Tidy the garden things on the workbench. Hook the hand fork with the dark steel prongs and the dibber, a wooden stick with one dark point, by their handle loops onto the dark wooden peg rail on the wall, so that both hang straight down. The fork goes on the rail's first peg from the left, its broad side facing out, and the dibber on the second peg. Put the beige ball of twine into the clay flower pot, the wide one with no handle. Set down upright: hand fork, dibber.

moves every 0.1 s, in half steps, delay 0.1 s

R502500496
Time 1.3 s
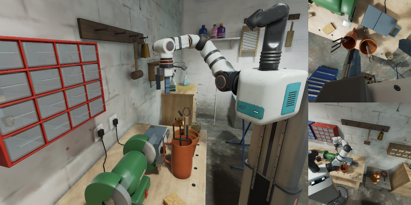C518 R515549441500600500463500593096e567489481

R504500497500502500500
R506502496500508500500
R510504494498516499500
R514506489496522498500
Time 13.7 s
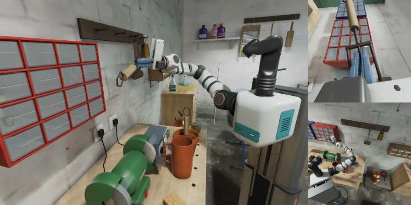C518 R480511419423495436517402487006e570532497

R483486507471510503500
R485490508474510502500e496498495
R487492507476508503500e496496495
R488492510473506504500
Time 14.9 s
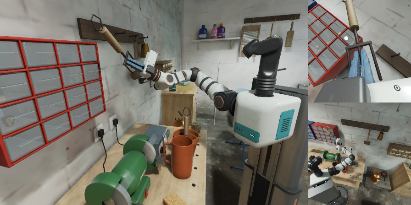C518 R469509433418450472530421553006e562535495

R480510535467502512500
R478512538467500512500
R477514540467498512500
R474516545467498512500
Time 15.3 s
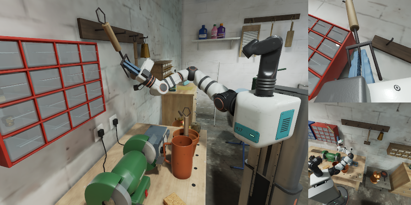C518 R464511441423437487537440572006e557533490

R473518547467498512500
R473520552467498512500
R473522553467498512500
R471524557467496512500
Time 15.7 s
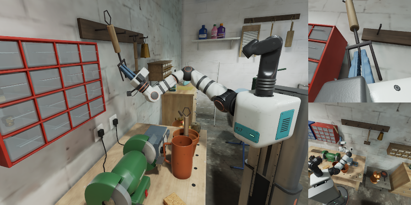C518 R458516453431428503540465585006e550532484

R470524559467496512500
R471524557470498509500
R473524552472498506500
R482516540478498504500
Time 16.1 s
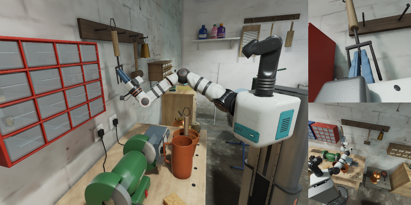C518 R451522465437425519539490592006e543534478

R489508526487500503500
R496504512493500501500
R501500503
hold
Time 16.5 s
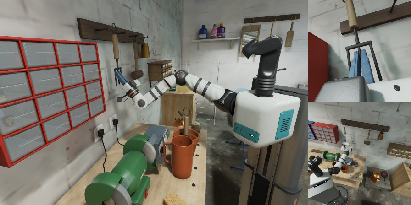C518 R448525471438425525538500593006e540536475

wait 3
R505496498
R506496501
R506496501
hold
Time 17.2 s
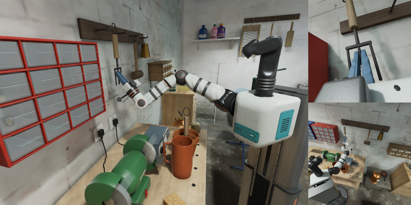C518 R448525471438426525538500593006e540536475

hold
R498494499
R493492501
R487492504501500498500
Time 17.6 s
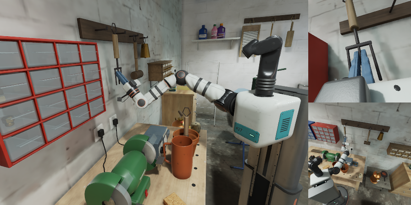C518 R448524471438426525538500593006e540536475

R478492507
R473492509498500499500
R470494509
R470496509
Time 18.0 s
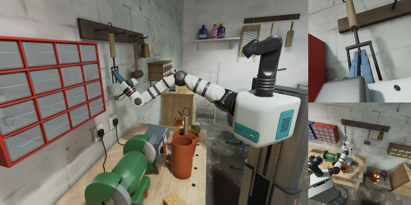C518 R443523473438426525538500593006e538537472

R472500510
R478502509
R484506505
R493510501
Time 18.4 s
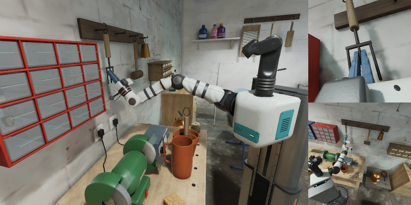C518 R436523475437426526538500593006e533541468

R500514500
R503514499
R503514499
R503510499
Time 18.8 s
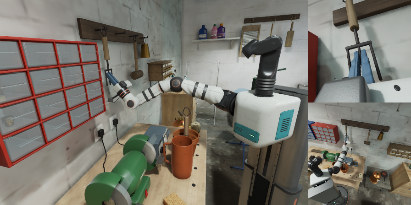C518 R434527476437426526538500593006e532544466

R505506498
hold
R505498498
hold
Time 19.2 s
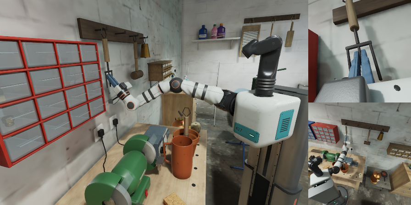C518 R434529476437427526538500593006e532544466

hold
R504498497500500500512
hold
hold
hold
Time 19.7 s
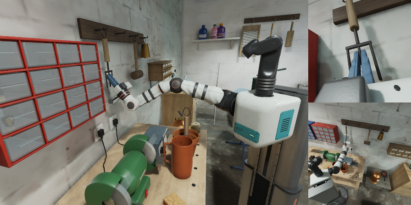C518 R434529476437426526538500593006e531545466

hold
hold
R506498496
R510498494
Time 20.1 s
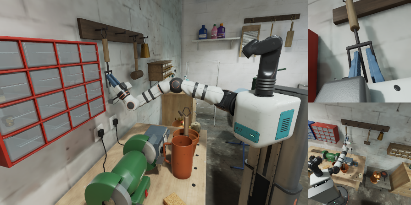C518 R434529476437426526538500593018e531545466

R522498489
R537498481
R546496476
R551496475
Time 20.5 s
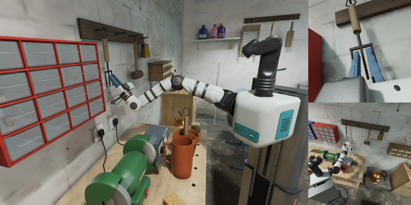C518 R439529473437427526538500593018e533541468

R548498477
R535498484
R521498490
R510498494
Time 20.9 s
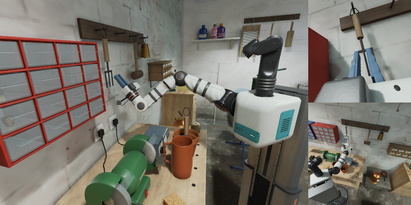C518 R448529469437427526538500593018e538537473

hold
hold
R505498491504498497500
R506500485508498493500
R506502476514496487500
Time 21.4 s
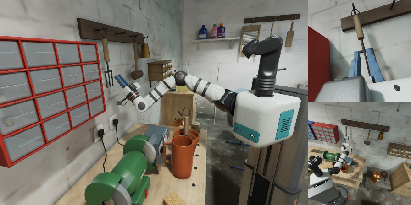C518 R448529468436427525537499593018e539536474

R507504465518494482500
R510506458521492477500
R510508454524490476500
R511510452526490475500
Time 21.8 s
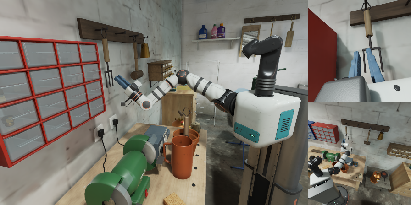C518 R449530461426434513532482593018e543535479

R511512452526490475500
R513512453526488475500
R515514454526486475500
R515516454527486478500
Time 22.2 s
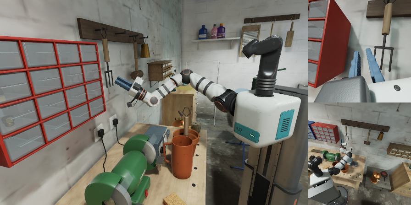C518 R451533451414448496520460589018e550536487

R515518454526486480500
R514520455526484480500
R516522456526482480500
R516522461526482480500
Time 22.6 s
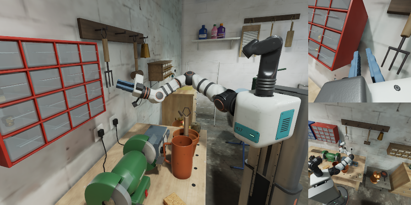C518 R454537442409466477502441580018e555541493

R517522464526480480500
R517524466525480482500
R519526467524480483500
R522526471524480483500
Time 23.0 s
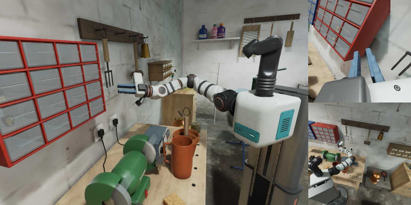C518 R457542434410486459482427566018e558546497

R524526474524480483500e509532514
R528526476524478483500
R532526478524476483500
R534528482524476483500
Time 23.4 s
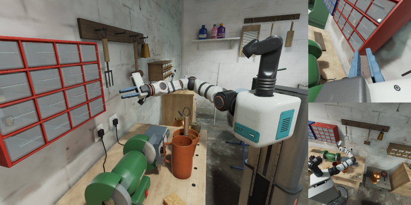C518 R462549428417506445463420547018e560550499

R537530485523476485500
R537532490523476485500
R537532494523474485538
R538530497523474487500
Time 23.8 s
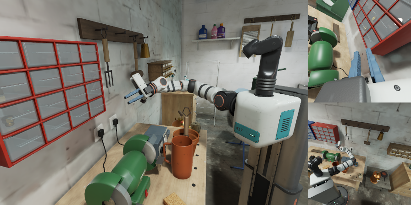C518 R469555426430526434447418524018e560554500

R539530498520472488500
R541532503521472486500
R542532506521472486500
R541532508520470488500
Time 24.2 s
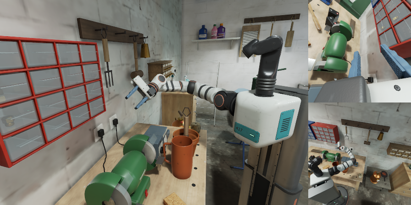C518 R478562426448544427437422498056e560556500

R543532509517470489500
R544532511517470489500
R543532513517470489500
R544532516518468487500
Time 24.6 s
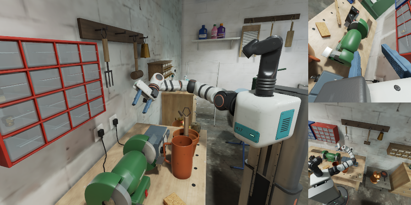C518 R487569428470558424434430473056e560554500

R543530518518468487500
R542530519517470489500
R542530519517470489500
R541528521515468488500
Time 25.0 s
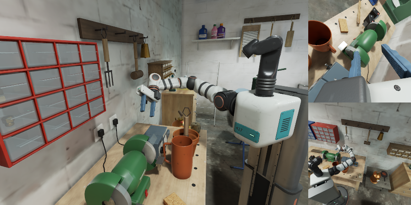C518 R496576433493569428438441449056e560548498

R544528520515468488500
R541528521515468488500
R540526523515468488500
R537526524515470488500
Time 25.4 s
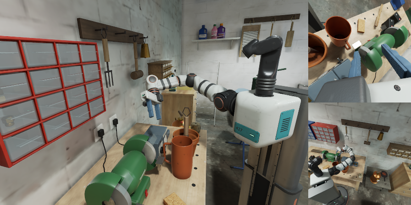C518 R505583438516577438448453429056e558543496

R537526524514470485500
R536524523514468485500
R534522522514468487500
R534522522514468485500
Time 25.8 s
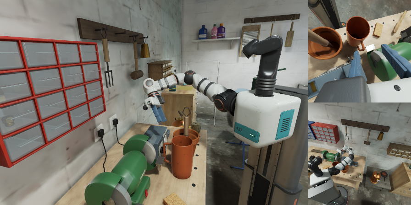C518 R513589444538580453463466413056e554538491

R531520523514470485500
R528518524513470484500
R528518524513470484500
R529518522513470484500
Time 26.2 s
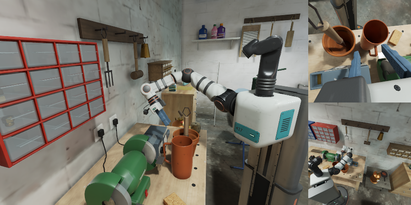C518 R519593449556578472482479404056e550534486

R527516521514470482500
R523514521514470482500
R522512518512472481500
R522512518513472480500
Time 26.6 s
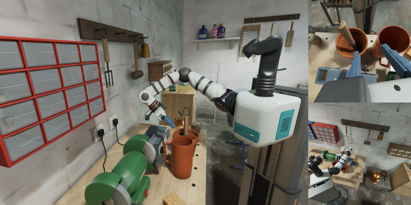C518 R525597454570571495503489401056e544533479

R522510518513472480500
R521508515513474480500
R520506513513474480500
R520502513512474477500
